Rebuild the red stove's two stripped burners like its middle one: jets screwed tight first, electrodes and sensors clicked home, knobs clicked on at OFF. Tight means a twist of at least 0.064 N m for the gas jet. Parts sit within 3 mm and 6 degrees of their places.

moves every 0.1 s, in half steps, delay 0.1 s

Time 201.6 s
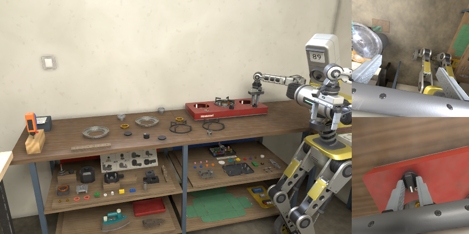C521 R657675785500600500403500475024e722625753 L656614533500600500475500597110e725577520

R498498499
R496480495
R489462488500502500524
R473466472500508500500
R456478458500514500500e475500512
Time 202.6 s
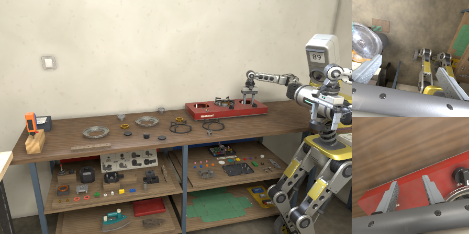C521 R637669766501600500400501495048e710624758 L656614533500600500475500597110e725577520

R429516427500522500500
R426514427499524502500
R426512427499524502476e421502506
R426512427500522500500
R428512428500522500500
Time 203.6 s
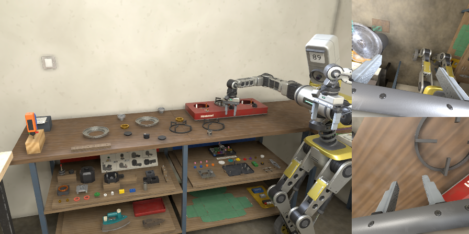C521 R597677726501600500407501538048e665622758 L656614533500600500475500597110e725578520

R426514427499522502500e415498458
R428512428500522500500e415498451
R426512427502524501500e419498444
R428514428501524503500
R428514428499522502500
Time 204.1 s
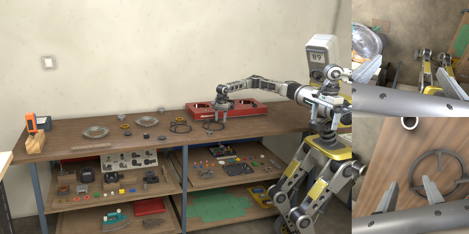C521 R577681707501600500418500557048e641622745 L656614533500600500475500597110e725578520

R432518433500520500500
R437520437500518500500
R451520451501514503500
R467516467501510503500
R483508486499506502500
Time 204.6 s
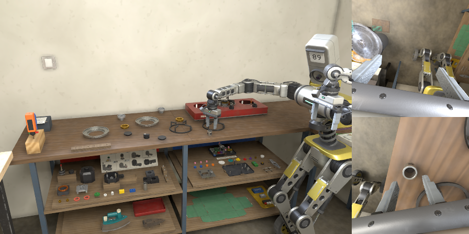C521 R561685691500600500428500570048e624624726 L656614533500600500475500597110e725578520

R493502495
R500500500500500500500
hold
R500504500
R500518500
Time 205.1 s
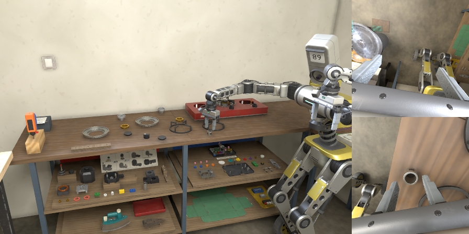C521 R560686689500600500430500571048e623625723 L656614533500600500475500597110e725578520

R500534500
R500536500
R500528500
hold
R499504502
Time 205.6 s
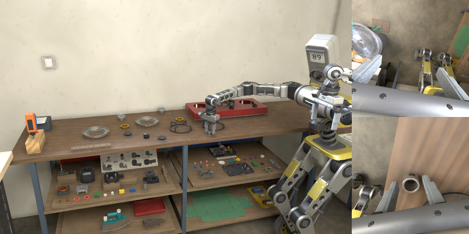C521 R560694689501600500430500571048e623628722 L656614533500600500475500597110e725578520

R499500502502500501460
R500500500500500500460
R500500500500500500460
R500500500500500500490
R500500500500500500490
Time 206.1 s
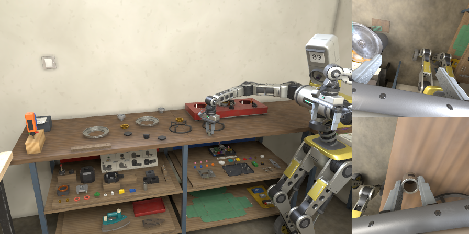C521 R559694690500600500430500571030e623628722 L656614533500600500475500597110e725578520

R500498500500500500490
hold
hold
R500500500
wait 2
R504476505
R510452514
R523436533500498500500
R537438552
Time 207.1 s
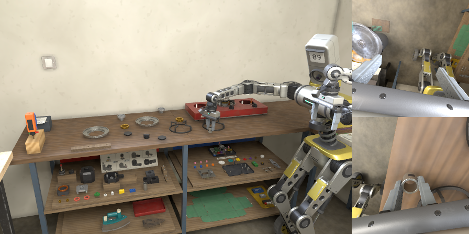C521 R561687692500600500430500571030e624626725 L656614533500600500475500597110e725578520

R547448569500496500500
R554462576
R558472581498496499500
R559478584499494497500
R560482585501494498500
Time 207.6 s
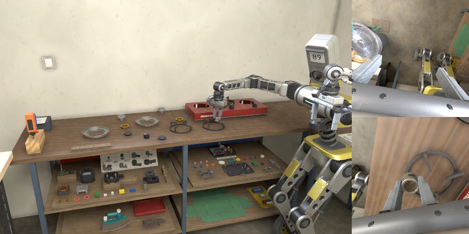C521 R575675712500600500427500568030e638621742 L656614533500600500475500597110e725578520

R560482585500496500500
R562480586500496500500
R560480585501496498500
R560480585501496498500
R559480587500496500500
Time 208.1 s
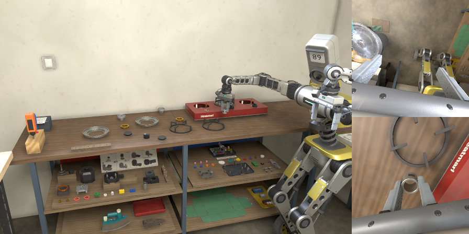C521 R592670735500600501424499565030e658621755 L656614533500600500475500597110e725578520

R560482585500496500500
R560482585500496500500
R560482585501496498500e563510512 Le500500500
R559484587501496498500e556514507
R559490587500494500500
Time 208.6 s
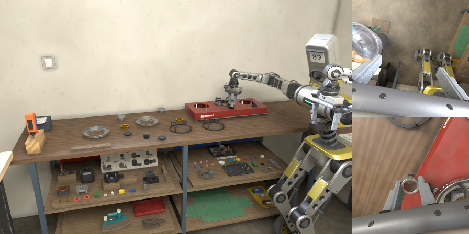C521 R608665758500600500421500562030e678622761 L656614533500600500475500597110e725578520

R562498586
R562500586501496498500
R559502587501496498500
R559504587500496500500e536506498
R561506588500494500500e528508498
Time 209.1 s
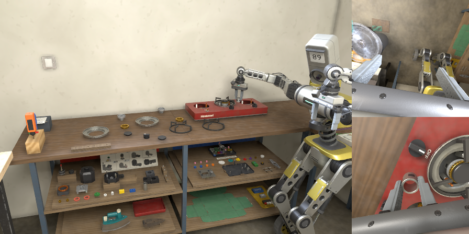C521 R625665782500600500419500559030e692624761 L656614533500600500475500597110e725578520

R562506586
R562504586503496499500
R560504585503494499500
R557506583
R547512569500496500500
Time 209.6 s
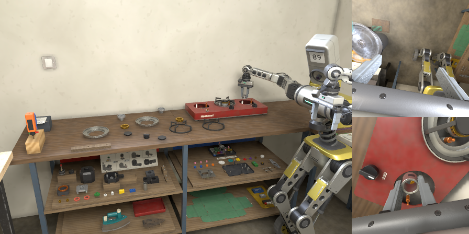C521 R642666806500600500416500555030e697624761 L656614533500600500475500597110e725578520

R536522554e490504500
R522544532e496512499
R509562516e498520499
R502560504
R500548500
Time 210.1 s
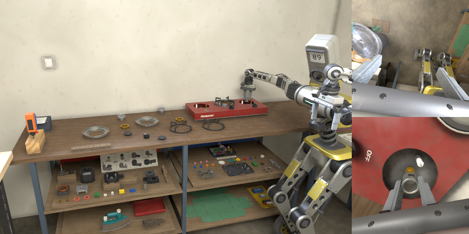C521 R649677816500600500416500553030e696625761 L656614533500600500475500597110e725578520

R500526500
R500508500
R498500499500498500500
hold
hold
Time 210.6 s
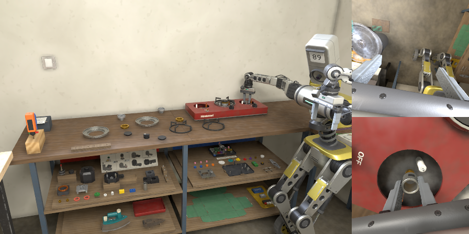C521 R649682816500600500415500553030e696627761 L656614533500600500475500597110e725578520

hold
hold
R500498500
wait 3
R501512498
R501524498
R501524498
R500514500
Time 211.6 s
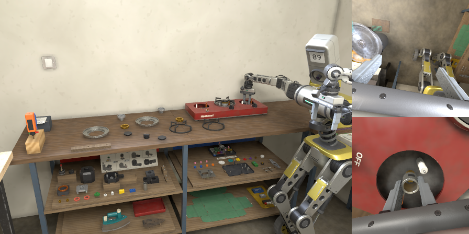C521 R649685816500600500415500553030e696627761 L656614533500600500475500597110e725578520

R501506498
R503502499
R503500502
R499500504
R496500502
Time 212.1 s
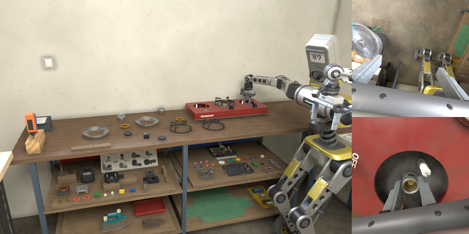C521 R650687816500600500415500553030e696628761 L656614533500600500475500597110e725578520

R496502499
hold
R501504498
hold
hold
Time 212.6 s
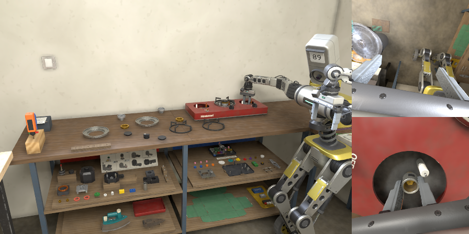C521 R649687816500600501415500553030e696628761 L656614533500600500475500597110e725578520

hold
R500500500
R500502500
R500508500
R500514500
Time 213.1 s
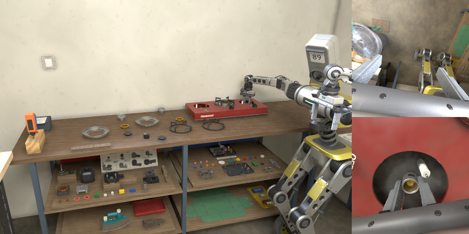C521 R649688816500600500415500553030e696628761 L656614533500600500475500597110e725578520

R500510500
hold
hold
R500500500500500500512
hold
hold
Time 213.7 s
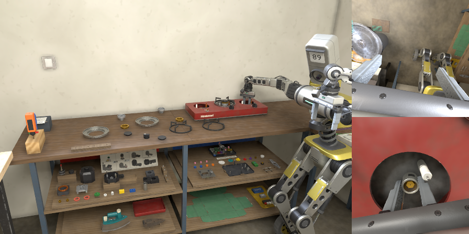C521 R649690816500600500415500553032e696628761 L656614533500600500475500597110e725578520

hold
R500494500
R500470500
R500444500
R501424498e502488501
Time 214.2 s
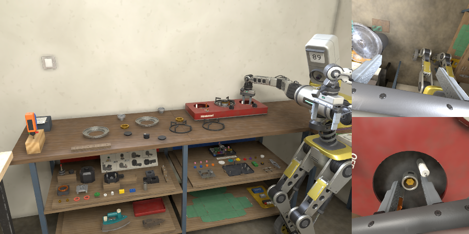C521 R649685816500600500415500553042e696628761 L656614533500600500475500597110e725578520

R501416498
R500420500
R500432500
R500460500
hold
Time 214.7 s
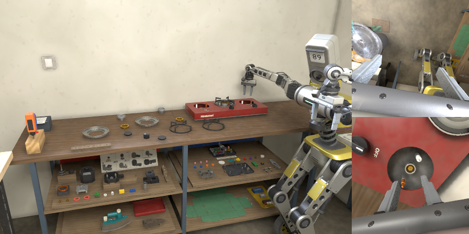C521 R649665816500600500415500553042e695623761 L656615533500600500475500597110e725577520

hold
hold
hold
B503500500
B507500500
B513500500
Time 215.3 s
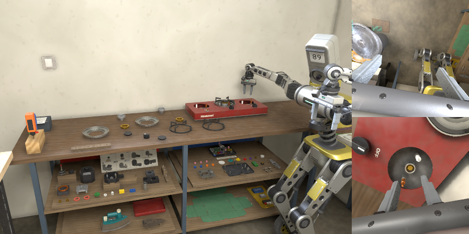C521 R649665816500600500415500553042e695622761 L656614532500600500475500597110e725577520

B518500500
B523500501
B527500501
B532500500
B536500500
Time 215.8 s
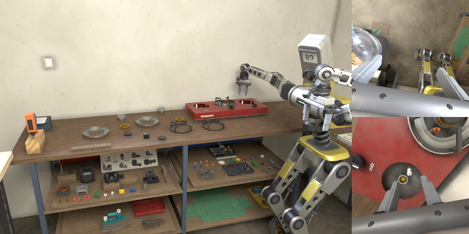C521 R637665813500600500415500553042e684622759 L645614529500600500475500597110e715577517

B541500501
B545500501
B549500501
B553500501
B556500501
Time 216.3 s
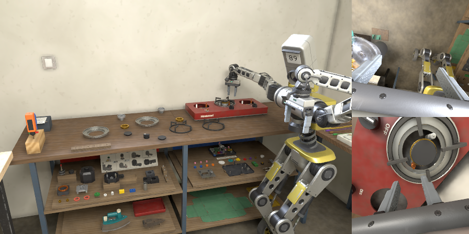C521 R613665807500600500415500552042e662622753 L621614523500600500475500597110e693577512

B560500501
B563500501
B565500501
B567500501
B569500501
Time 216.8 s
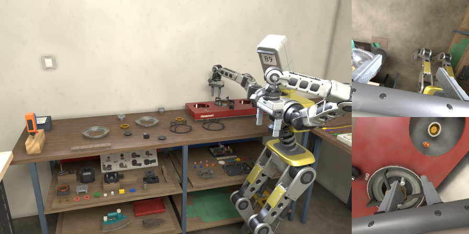C521 R579665798500600500415500552042e629622745 L589614515500600500474500597110e661577504

B571500501
B572500501
B574500501
B574500501
B574500501
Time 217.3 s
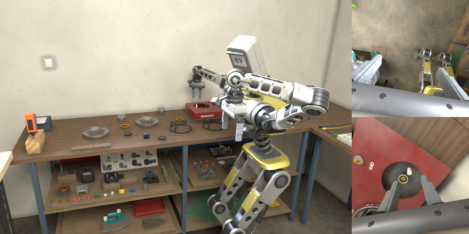C521 R540665788500600500414500552042e591622735 L551614505500600500474500597110e624577494

B574500501
B574500501
B573500501
B572500501
B571500501
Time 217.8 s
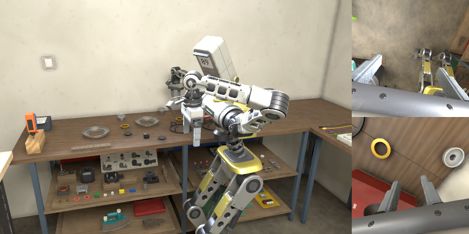C521 R500665777500600500414500551042e551622725 L512614494500600500474500596110e585577484

B569500501
B567500501
B564501501
B561501501
B558500501
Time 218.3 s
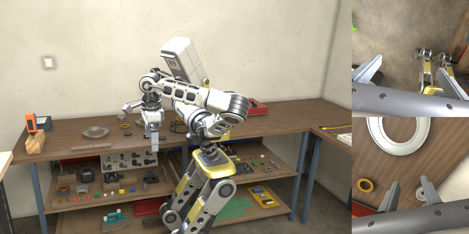C521 R464665767500600500414500551042e514622715 L477614485500600500473500596110e549577474

B555500501
B552500501
B548500501
B544500501
B539500500
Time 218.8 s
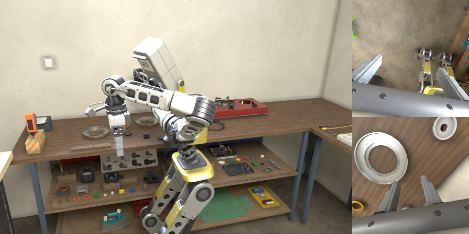C521 R436665760500600500414500551042e485622707 L450615477500600500473500596110e521577466

B535500500
B530500501
B526500501
B521500500
B516500500
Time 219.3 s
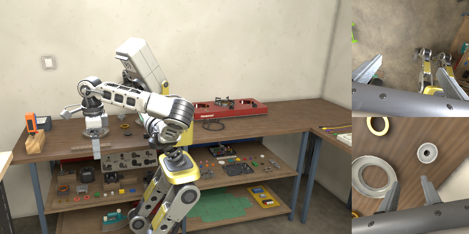C521 R419665755500600500414500551042e467622702 L433614472500600500473500596110e504577462

B510500500
B505500500
hold
hold
R492514502504500498500
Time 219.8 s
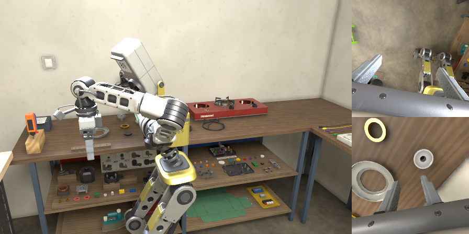C521 R415665754500600500414500551042e463622701 L430614471500600500473500596110e499577460

R481532504508500496532
R469548506511500495500
R465556508512500494500
R467556506513500492500
R471552507512500494500
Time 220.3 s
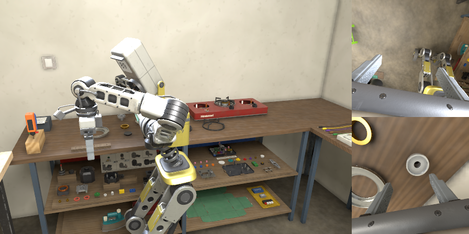C521 R409676755505599509414500551074e459623701 L430614471500600500473500596110e499577460

R477542506509500494500
R485530504507500497500
R492514502
hold
R500500500500500500500
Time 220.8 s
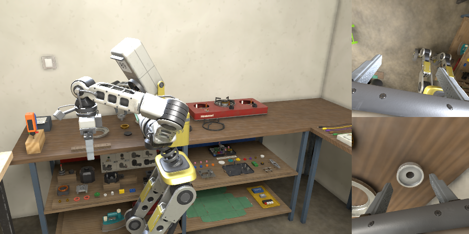C521 R404684756508599515414500551074e454623701 L430614471500600500473500596110e499577460

hold
R500502500
R500516500
R499532502
R499534502
R500526500
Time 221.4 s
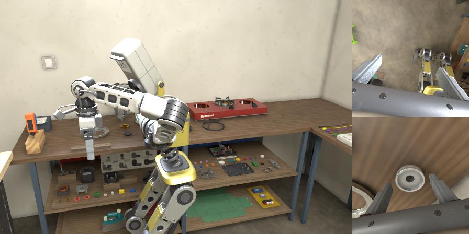C521 R404689757509598515414500551074e453623701 L430614471500600500473500596110e499577460

R501514498e500508500
hold
hold
R500500500500500500460
R500500500500500500460
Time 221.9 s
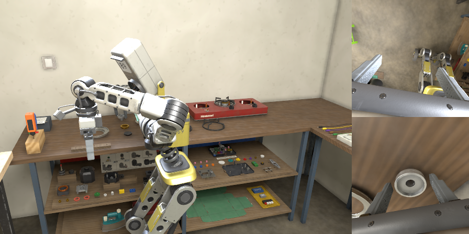C521 R404691757509599515414500551074e452625701 L430614471500600500473500596110e499578460

R500500500500500500460
R500500500500500500490
R500500500500500500490
R500500500500500500490
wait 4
R500474500
R500444500
R500426500
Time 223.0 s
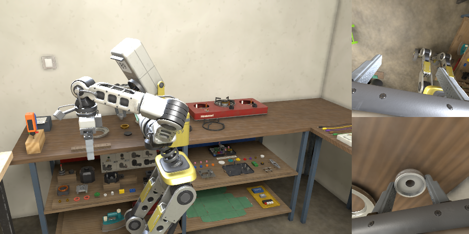C521 R404688757508599515414500551057e453624701 L430614471500600500473500596110e499578460

R500418500
R500416500e496494499
R500416500e490498500
R498424499
R500438500
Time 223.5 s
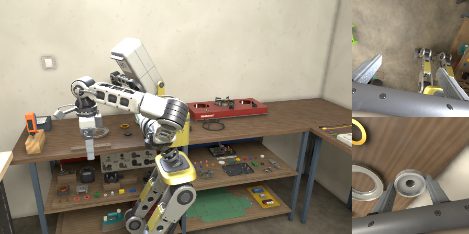C521 R404665757508599515414500551057e453622701 L430614471500600500473500596110e499577460

R500464500
hold
hold
hold
hold
B497500500
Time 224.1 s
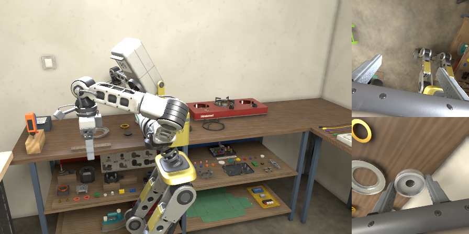C521 R404659757509598515414500551057e451621701 L430614471500600500473500596110e499577460

B491500500
B484500500
B477500500
B471500499
B465500499
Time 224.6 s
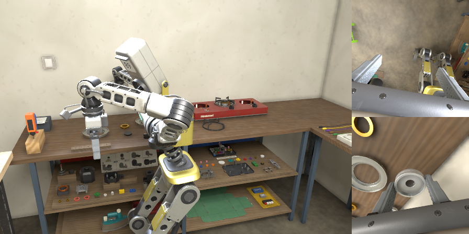C521 R410659758509598515414500551057e457621702 L436615473500600500473500596110e505577462

B459500499
B453500500
B448500499
B444500499
B440500499
